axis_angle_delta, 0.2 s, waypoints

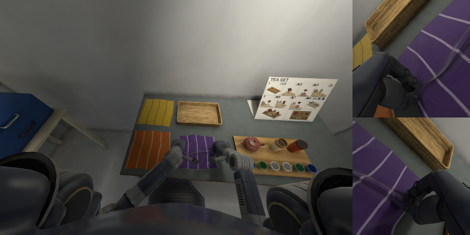R 336 -218 46, 0 0 -100, 99 12 0, 0, tips 17 46 122, 23 57 126, 5 53 123, -10 43 56, -22 42 51. L 342 -11 15, 0 0 -100, -98 20 0, 0, tips 15 -34 124, 23 -47 125, 6 -47 125, -10 -40 60, -21 -39 54. Base. Head 3 56. Camera 101 3 740, 56 3 -83, 5 -100 0

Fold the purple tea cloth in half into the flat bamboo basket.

right position: 0.0 0.0 0.0; thumb: 0.2 1.9 -0.9; index: -0.3 -1.4 -0.6; middle: 0.0 -0.9 -0.5; ring: 0.0 0.0 0.0; little: 0.0 0.0 0.0
left position: 0.1 0.0 0.0; rotation: -0.22 -0.98 0.01 0.1; thumb: 0.1 -0.7 -0.2; index: -0.1 0.4 -0.1; middle: 0.0 0.3 -0.1; ring: 0.0 -0.1 -0.2; little: 0.0 -0.1 -0.2
